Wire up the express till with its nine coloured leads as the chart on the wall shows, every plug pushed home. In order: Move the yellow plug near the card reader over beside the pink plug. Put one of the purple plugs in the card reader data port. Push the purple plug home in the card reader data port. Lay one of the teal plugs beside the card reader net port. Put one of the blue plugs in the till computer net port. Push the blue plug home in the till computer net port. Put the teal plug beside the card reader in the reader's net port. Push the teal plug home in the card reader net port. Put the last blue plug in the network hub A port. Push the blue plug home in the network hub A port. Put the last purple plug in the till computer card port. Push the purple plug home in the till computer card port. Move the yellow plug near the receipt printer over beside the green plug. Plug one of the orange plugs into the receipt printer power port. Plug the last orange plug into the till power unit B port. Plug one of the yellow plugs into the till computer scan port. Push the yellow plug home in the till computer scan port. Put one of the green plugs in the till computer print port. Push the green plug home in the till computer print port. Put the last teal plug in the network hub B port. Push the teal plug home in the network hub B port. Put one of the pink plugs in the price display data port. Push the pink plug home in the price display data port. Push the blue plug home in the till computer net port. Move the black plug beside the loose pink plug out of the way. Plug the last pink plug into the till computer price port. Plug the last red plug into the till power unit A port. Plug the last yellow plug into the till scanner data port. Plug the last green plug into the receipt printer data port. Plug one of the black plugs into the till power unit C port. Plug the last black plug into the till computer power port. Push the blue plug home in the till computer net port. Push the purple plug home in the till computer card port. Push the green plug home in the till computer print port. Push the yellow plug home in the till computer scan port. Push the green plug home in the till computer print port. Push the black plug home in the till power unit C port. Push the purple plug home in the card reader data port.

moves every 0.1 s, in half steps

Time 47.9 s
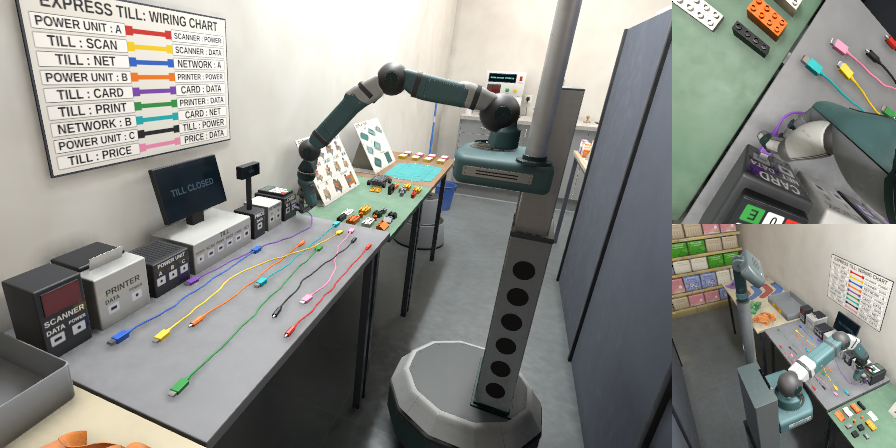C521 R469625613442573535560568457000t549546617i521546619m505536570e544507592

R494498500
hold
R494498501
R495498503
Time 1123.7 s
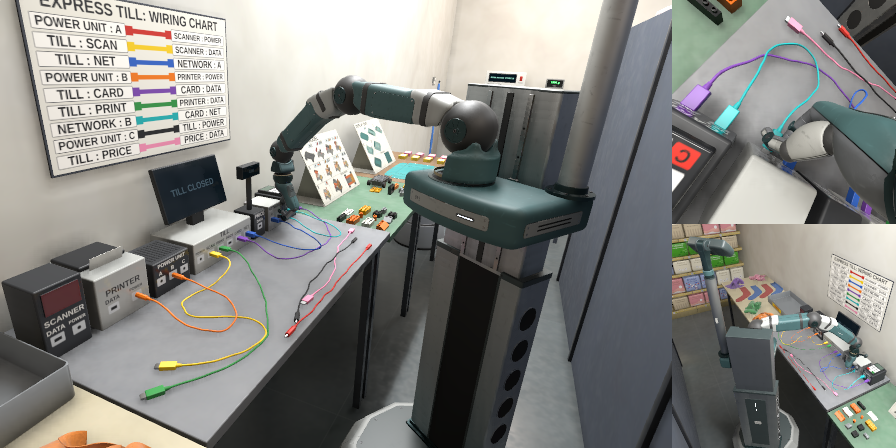C521 R457624588452583527571555457000t548552613i520544620m505537570e511517530

hold
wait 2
R495500503
R495500505
R493502506
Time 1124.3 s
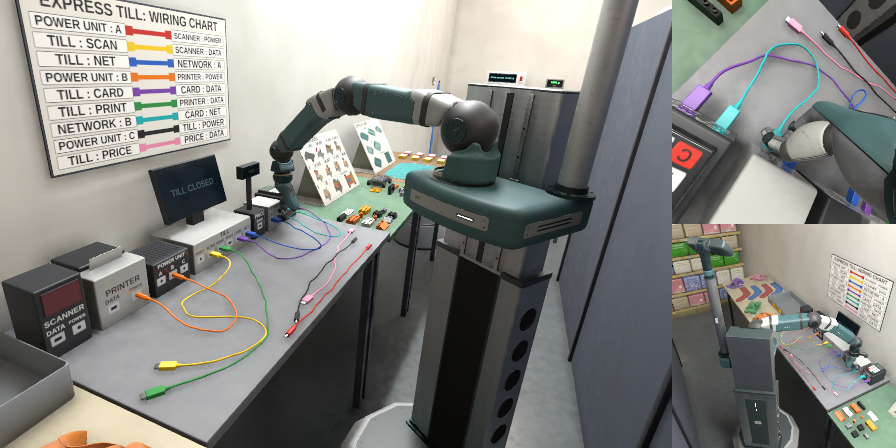C521 R457624588452584527571555457000t548552613i520544620m505537570e511517530

hold
hold
hold
R499500502
R502500500
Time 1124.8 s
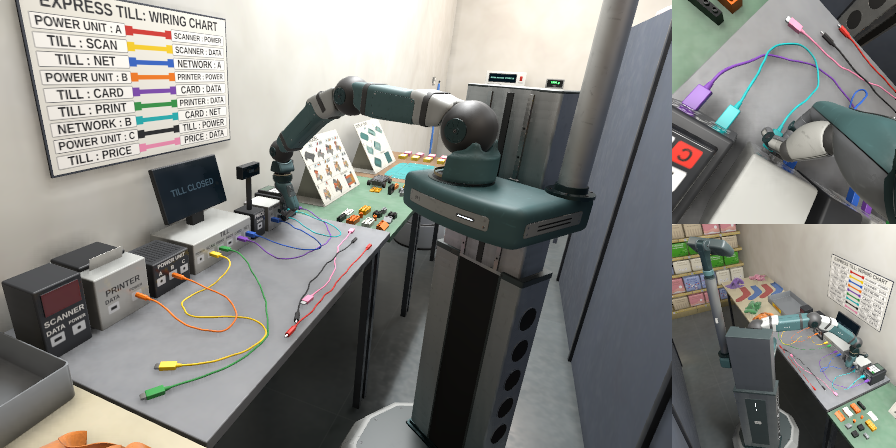C521 R457624588452584527571555457000t548552613i520544620m505537570e511517530

hold
hold
hold
Rt502503498i501502500
Rt504503498i502505501
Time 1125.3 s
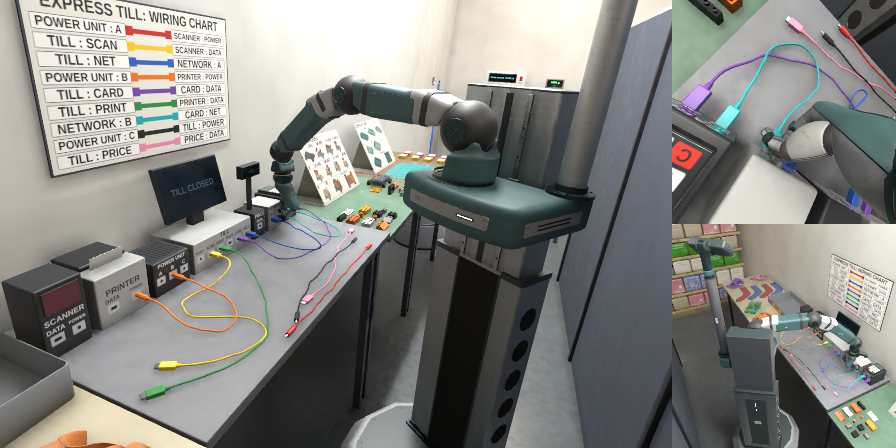C521 R457624588452583527571555457000t548551613i520544620m505537570e511516530

Rt503503497i502506501
Rt503504497
Rt503505497i500502500
R502500501t503505497i499499499
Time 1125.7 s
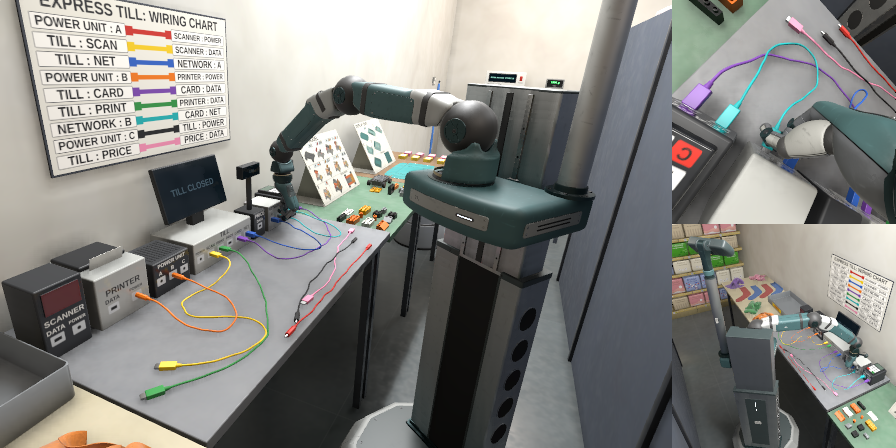C521 R456624588452583527572555457000t554555610i522548620m505537570e511517530

Rt503505497i499496498
Rt503503497i499494498
Rt503502498i499494499
Rt503501498i499494499
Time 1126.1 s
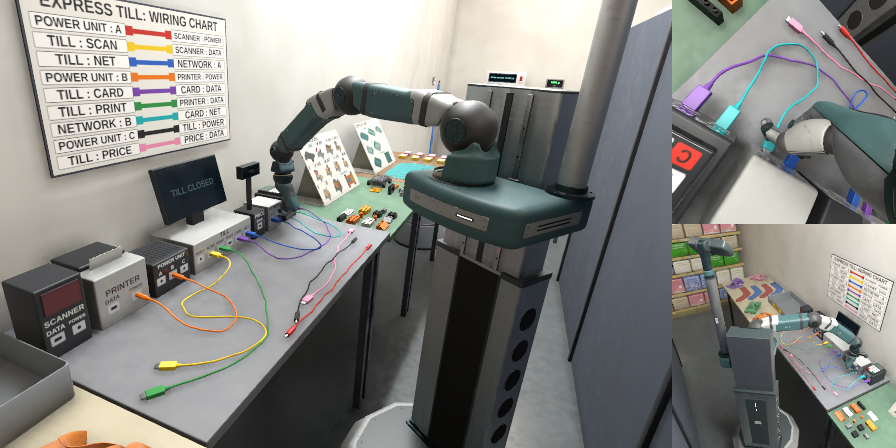C521 R457624589452584527572555457000t557559607i520545619m505537570e511517530

R500498500t503501498
Ri500498500
Ri501502500
R503500495i502505500
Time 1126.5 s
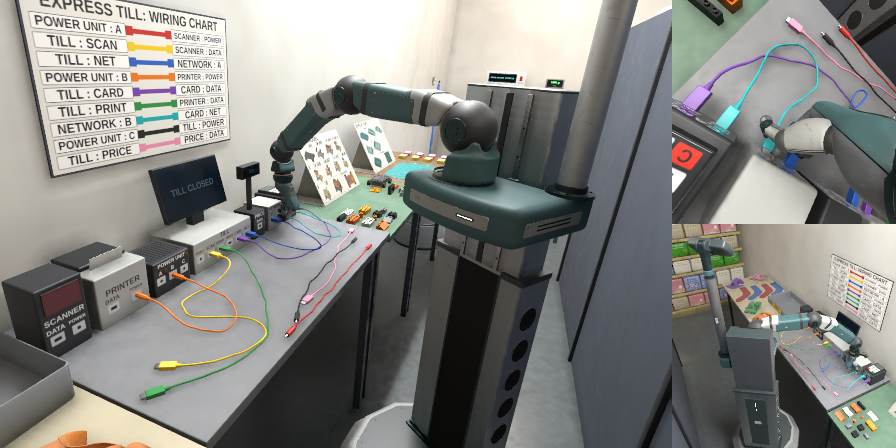C521 R457624589452583527571555457000t560560605i520542619m505537570e511516530

R506502490500500502500i504507500
R516502488503500503500i504508501
R526502489503500503500i500502501
R531502490503500503500i498498500
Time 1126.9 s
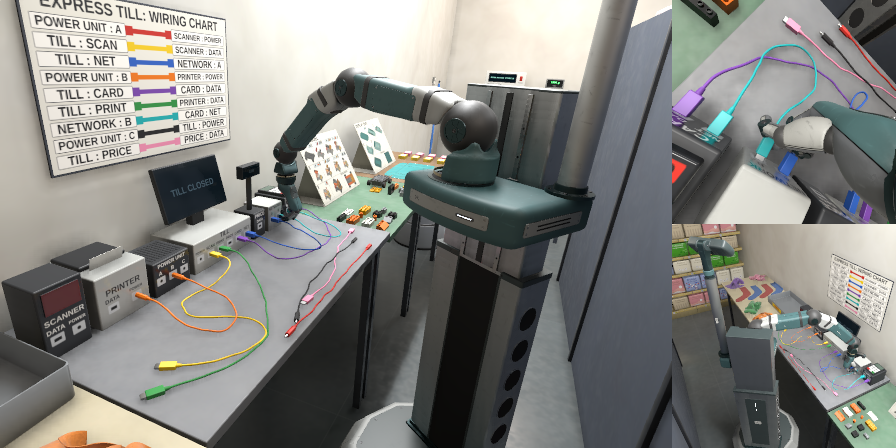C521 R460624586450582528570557458000t560560605i523550620m505537570e512511530

R529504493505500505500i497496500
R526504496
R521502501i499498500
R511500503
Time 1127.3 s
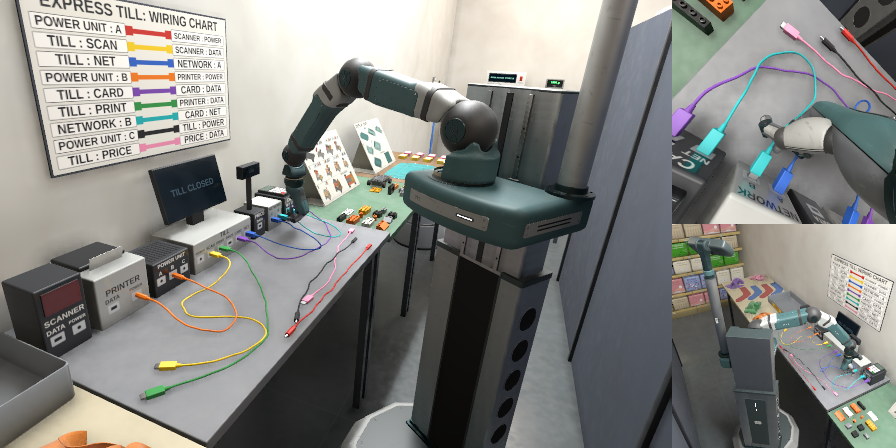C521 R465625586448580530569560459000t560560604i520546620m505537570e515506531

R504500501
hold
hold
Rt495497506
Rt493495508
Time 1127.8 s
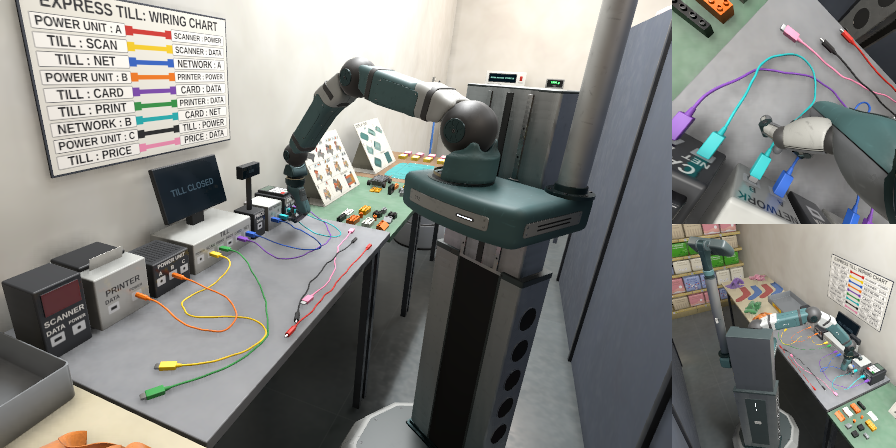C521 R466625586449580530569560459000t560560606i520545620m505537570e515506531

hold
hold
hold
hold
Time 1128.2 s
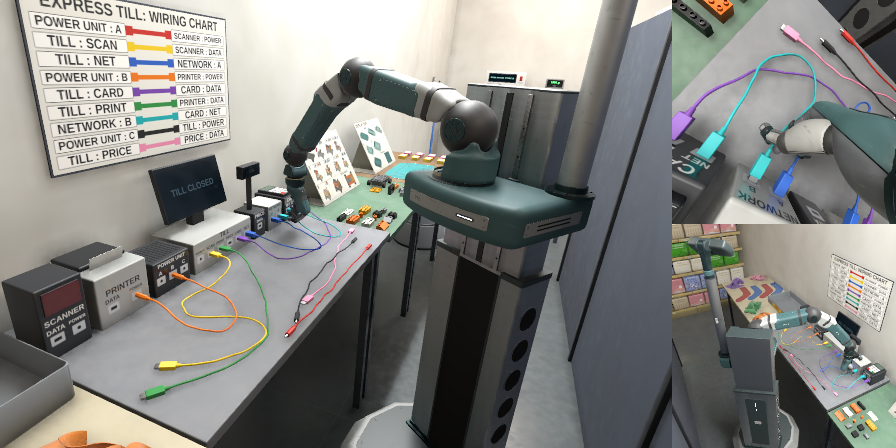C521 R466625586449580530569560459000t553555612i520545620m505537570e515506531

hold
hold
hold
R496500501
R490500502
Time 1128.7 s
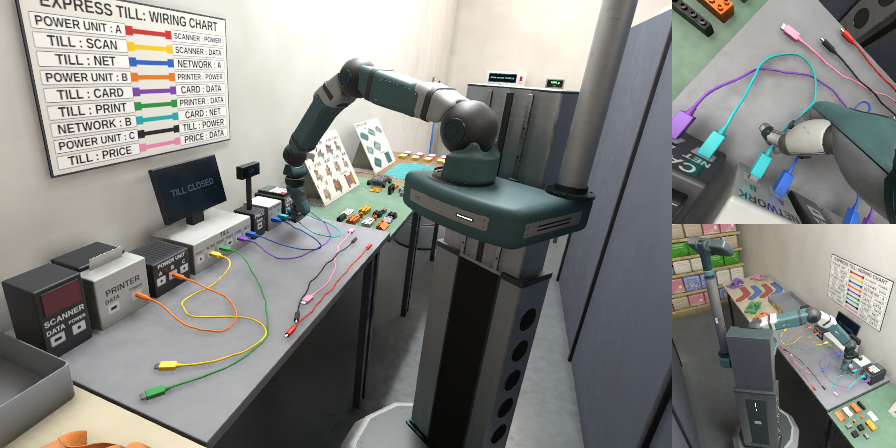C521 R465625586449580530569560459000t553555613i520545620m505537570e515506531

R489500505
R491500504
R492498502
R494498500
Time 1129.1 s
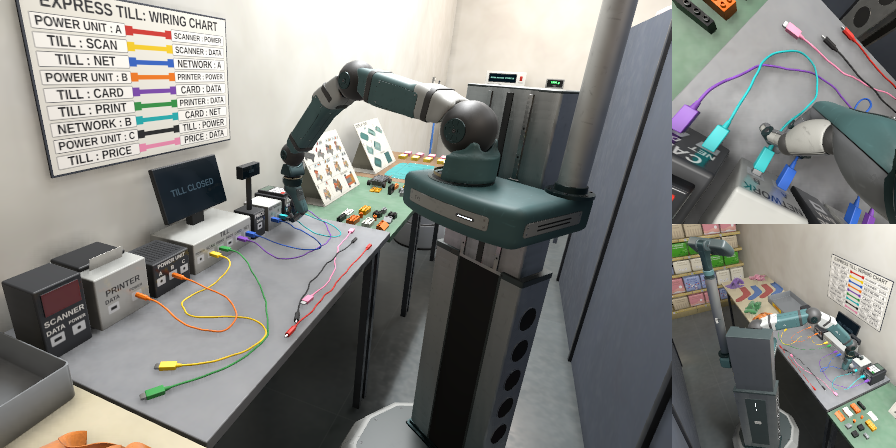C521 R463625587449580530569559459000t553555613i520546620m505537570e514508531

R492498502
R490498502i501497499
R487496505i501495498
R485498506i500492496
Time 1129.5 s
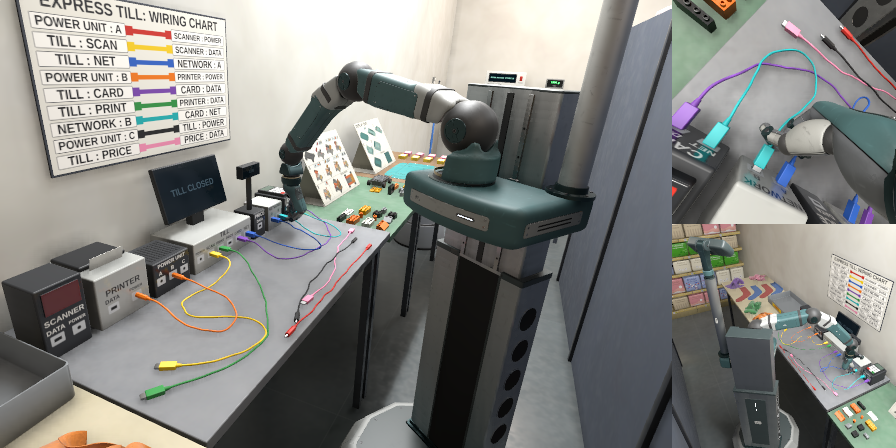C521 R463624586449581530569559459000t553555613i523550622m505537570e514508530

R484498508502500501500i498488493
R482500511i497484490
R481498513i499480487
R478496512i502477484
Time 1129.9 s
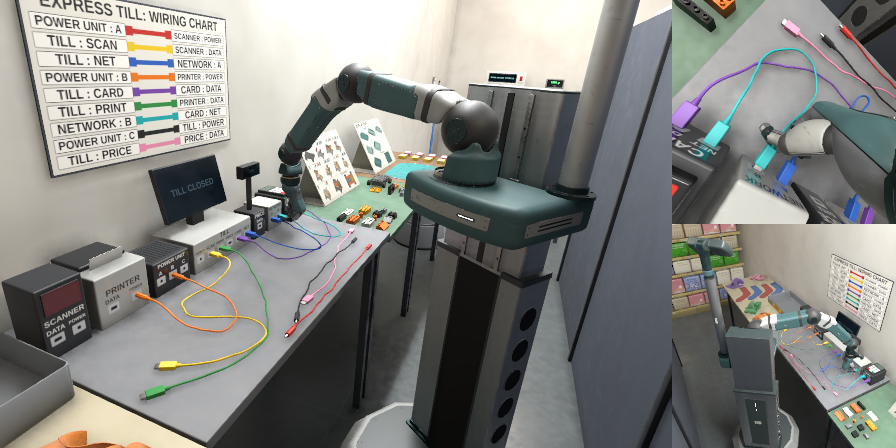C521 R462625587449581530569559458000t553555613i519549621m505537570e513509530

Ri500478485
Ri499478485
hold
Ri495480486
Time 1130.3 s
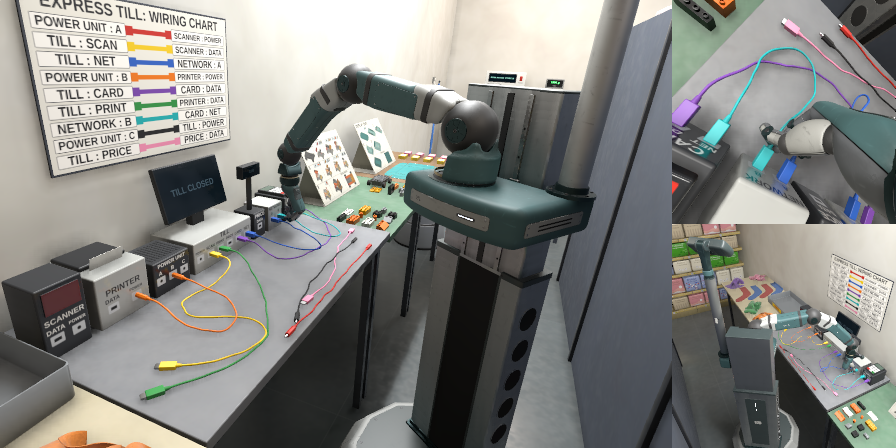C521 R462625587450581530569559458000t553555612i521546619m505537570e513510530

Ri495481488
Ri496482489
R484496512i497482490
R493498506i498481489
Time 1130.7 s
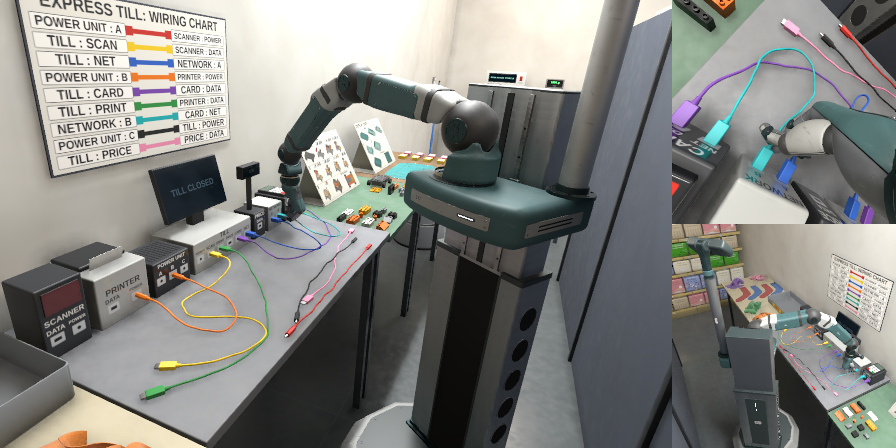C521 R462624587449581530569559458000t553555613i521545620m505537570e513509530

R500500500
R503498495i502484489
R505490495i502490491
R510478491i500504500
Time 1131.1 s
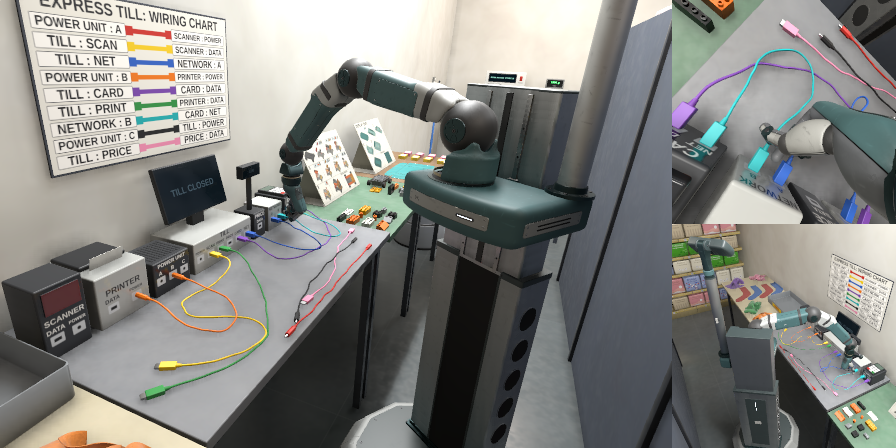C521 R463623585448580530569560459000t553555613i522529609m505537570e514506530

R515462492i499513508
R520456491i499514509
R524458488500498500500
R528468481500494500500i501505503
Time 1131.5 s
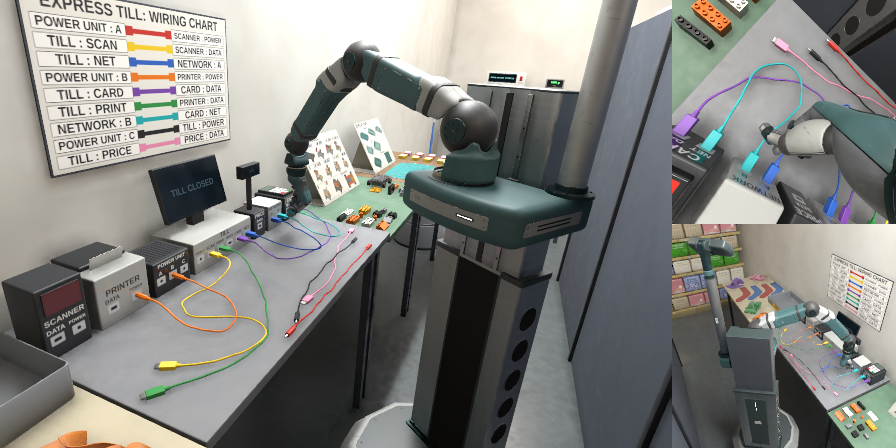C521 R467615583448580530569560460000t553555613i520544618m505537570e516496528

R533480469500488498500
R538492455500482498500i500501501
R540498445500474500500
R538498437500460500500
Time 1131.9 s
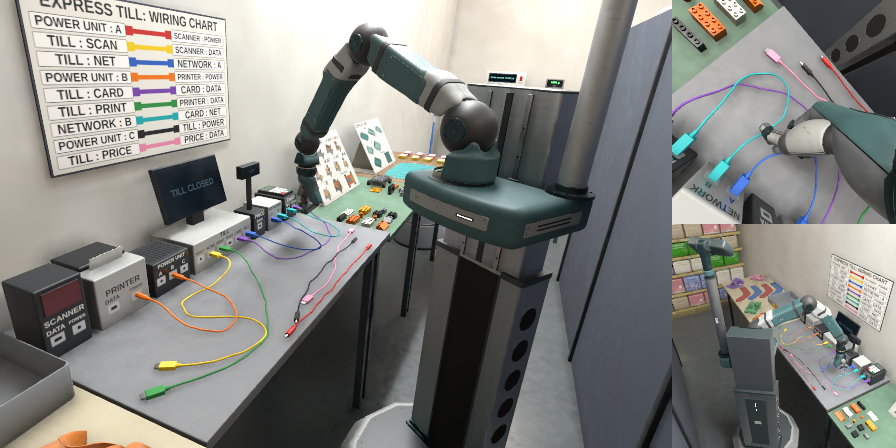C521 R475613572443580521575560472000t553555613i520545620m505537570e520486525

R529498435500448498500
R516500440500436498500
R503500446500426498500
R497498447500418500500
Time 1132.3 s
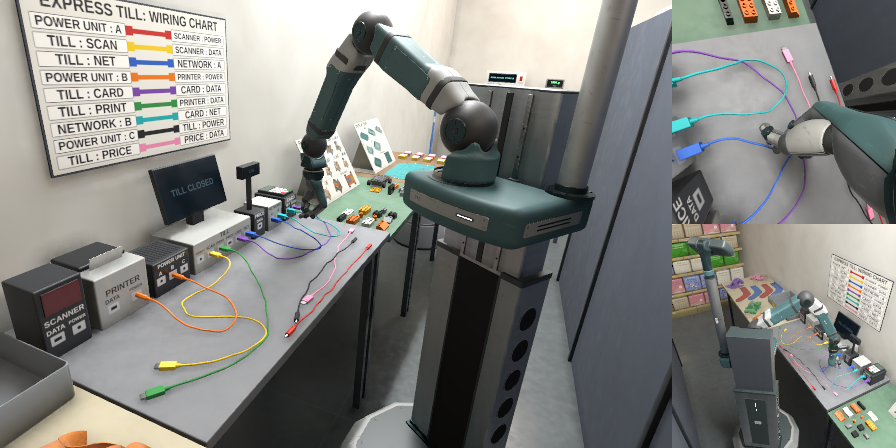C521 R478613560440580496580560505000t553555613i520545620m505537570e521480521

R494498444500412500500
R492498442500408500500
R490500443500408500500
R490500443500410500500
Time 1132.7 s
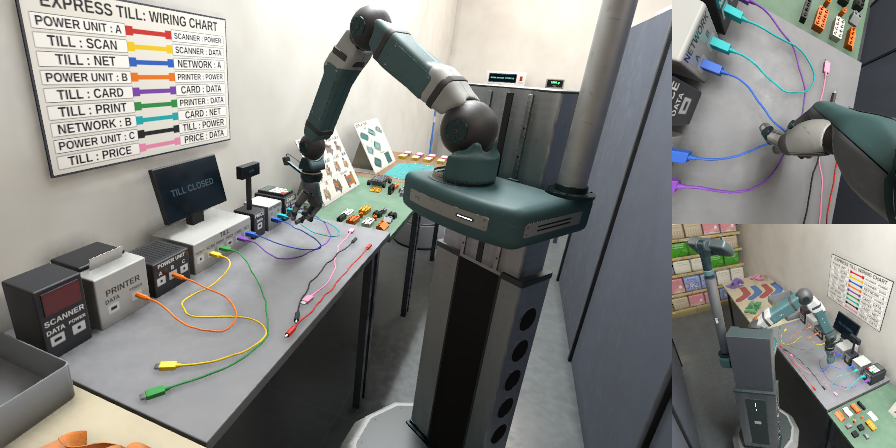C521 R477612545459580456555560558000t553555613i520545620m505537570e519478518

R489498441500408500500
R489498439500408498500
R486498437500410500500
R486500437500410500500
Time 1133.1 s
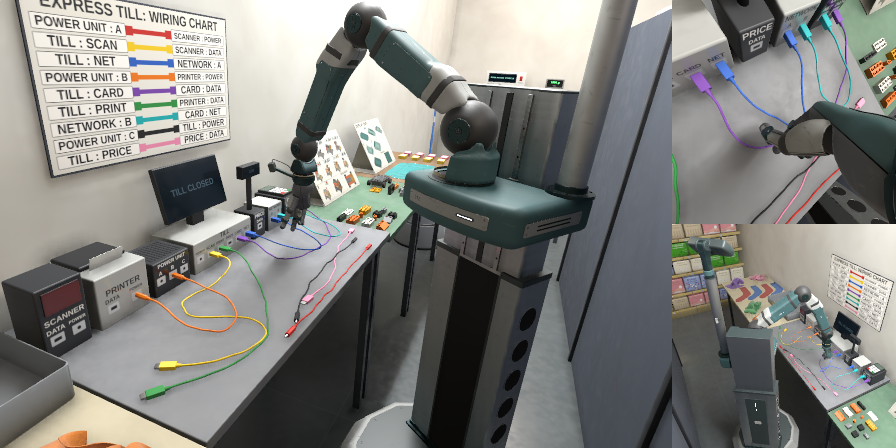C521 R475612531495580440506560580000t553555613i520545620m505537570e516477513

R486500435500410500500
R487498433500410500500
R487498431500410500500
R489500431500410500500
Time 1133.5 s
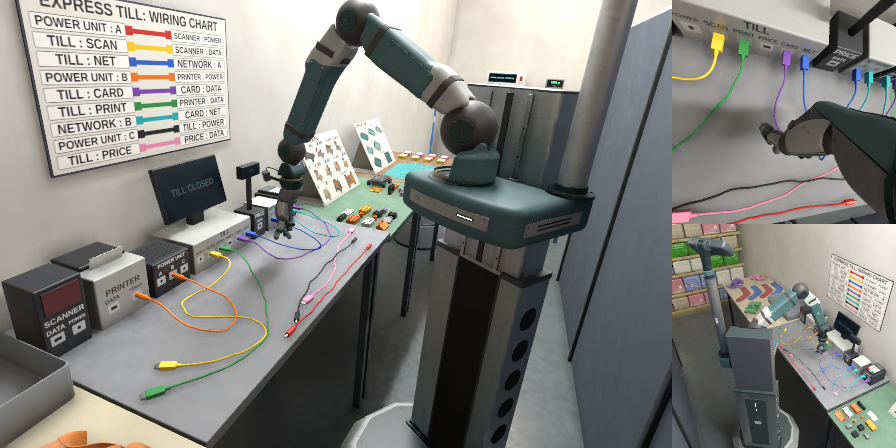C521 R474612517534580450455560566000t553555613i520545620m505537570e511476505

R491500430500408500500
R491498430500410500500
R490498428500410500500
R492498428500410500500
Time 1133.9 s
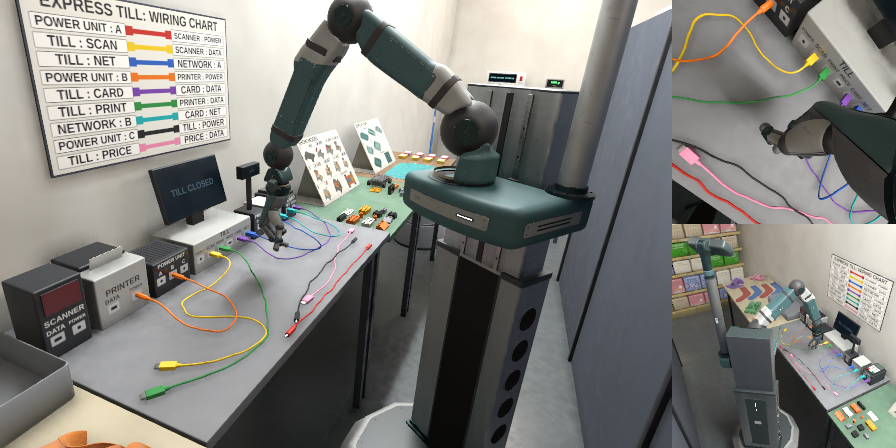C521 R473612503558580483423560523000t553555613i520545620m505537570e507476495

R494498427500410500500
R496498427500410500500
R498500426500410500500
R498500426500410500500
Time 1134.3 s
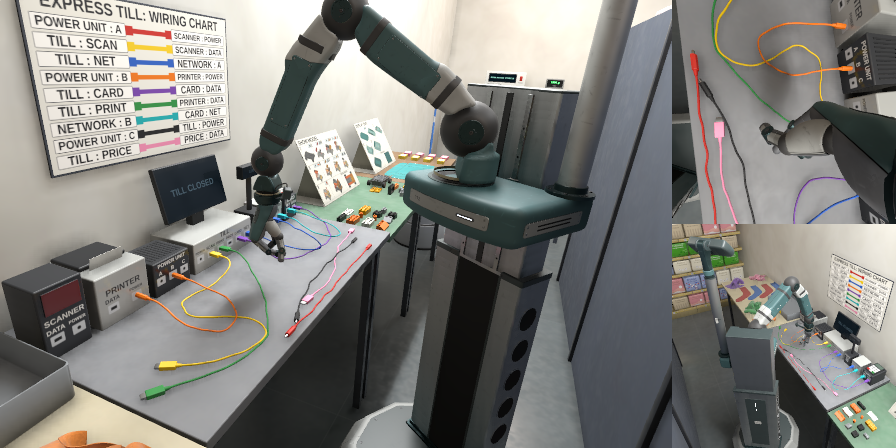C521 R472612488555580523426560470000t553555613i520545620m505537570e504475483

R500498428500410500500
R501498430500410500500
R503500431500410500500
R504500433500412500500
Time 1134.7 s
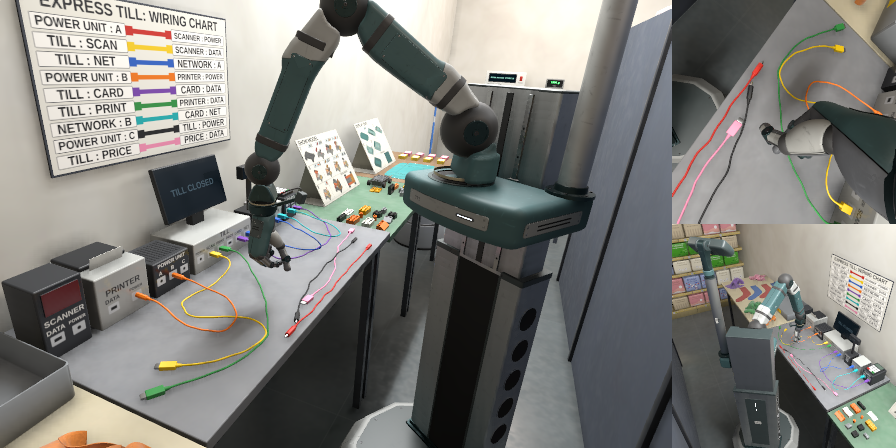C521 R471611476533580550455560434000t553555613i520545620m505537570e504474471

R504498435500414500500
R505498437500418500500
R507500438500422500500
R508500442500424498500
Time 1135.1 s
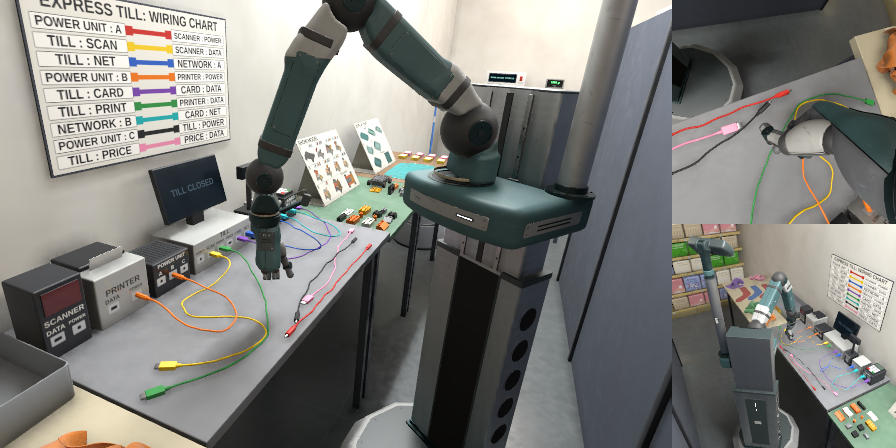C521 R471611461493580560508560421000t553555613i520545620m505537570e505472460

R508498449500432500500
R506500459500446500500
R505500472500462500500
R503500487500482500500
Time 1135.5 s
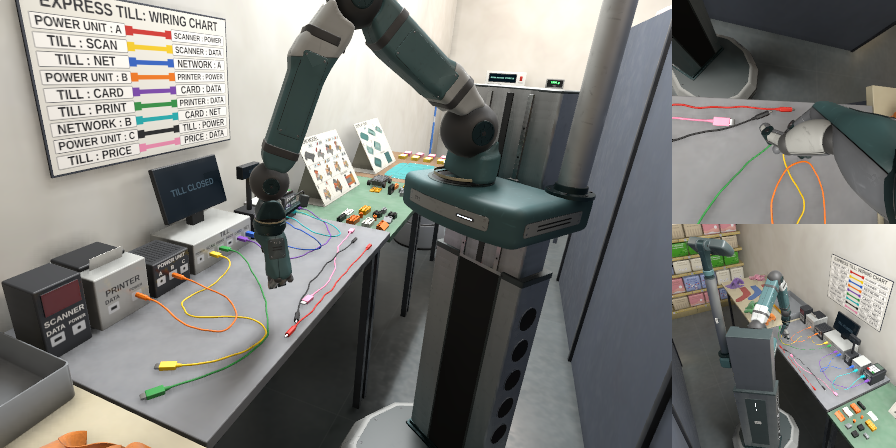C521 R471611453473580554536560429000t553555613i520545620m505537570e507472453

hold
hold
R499500502 B499500502
B494500509
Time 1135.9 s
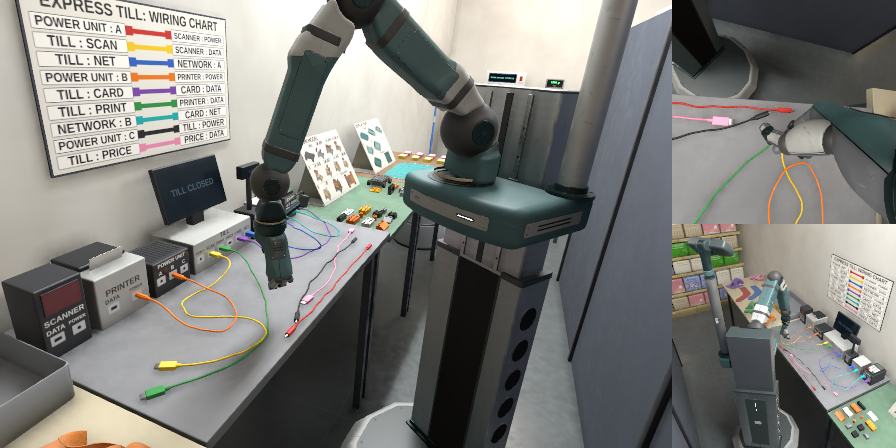C521 R471611453472580554536560429000t553555613i520545620m505537570e508472453

B486500521
R504498499 B476499531
B468499539
B460499546
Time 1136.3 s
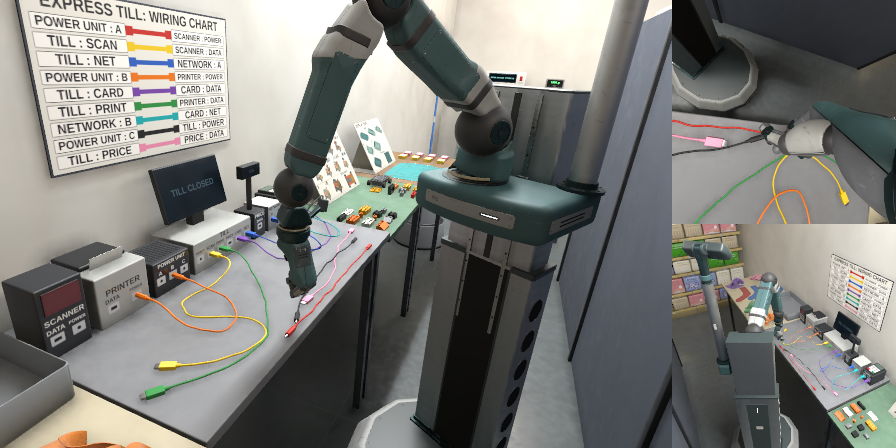C521 R485611445466580550545560434000t553555613i520545620m505537570e518472450

B455499555
B451498563
R502500500500498500500 B449498569
B448498570
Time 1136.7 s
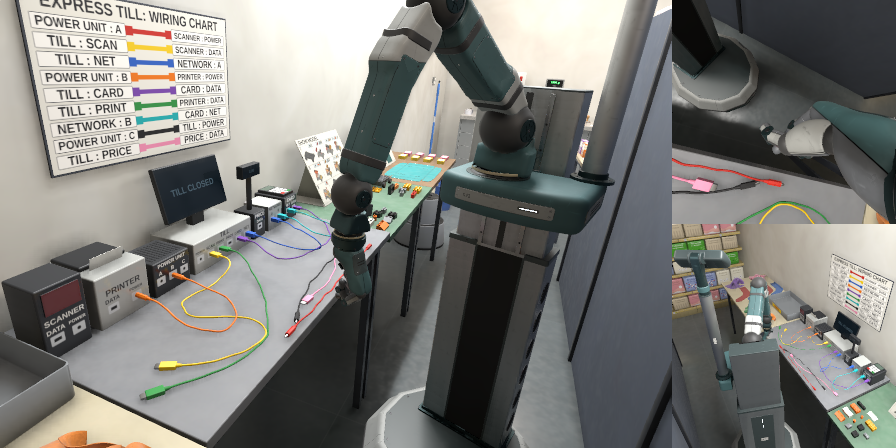C521 R507611439457580542556560443000t553555613i520545620m505537570e541472451

B449498570
B451498568
B456499562
B462499554
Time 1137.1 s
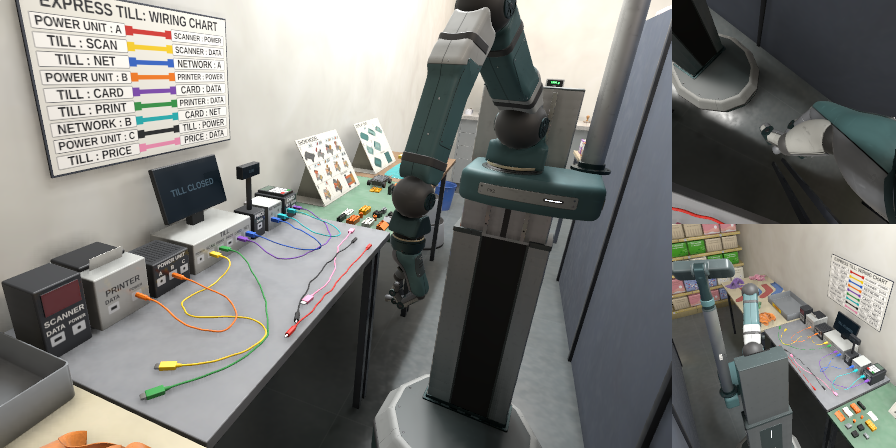C521 R536611438449580532568560458000t553555613i520545620m505537570e564472456

B470500545
B478500533
R498500500 B487500520
hold
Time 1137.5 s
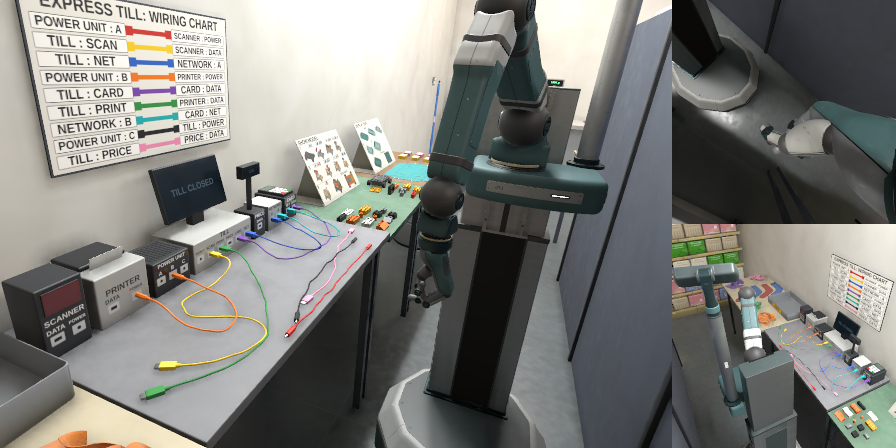C521 R546611439446580527571560463000t553555613i520545620m505537570e575472461

R496500499500502500500 B501501498
B502501490
B502500483
B503500475
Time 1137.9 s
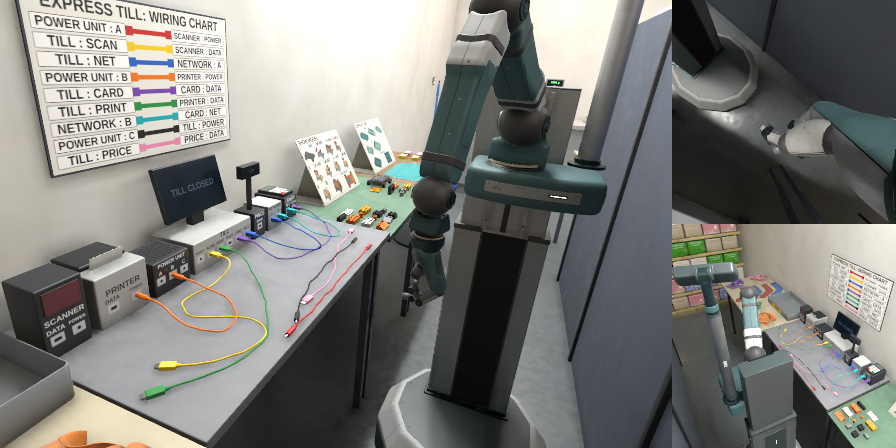C521 R542611441447580529569560461000t553555613i520545620m505537570e573472462

R500500502 B504500468
B504500461
B505500454
B505500447
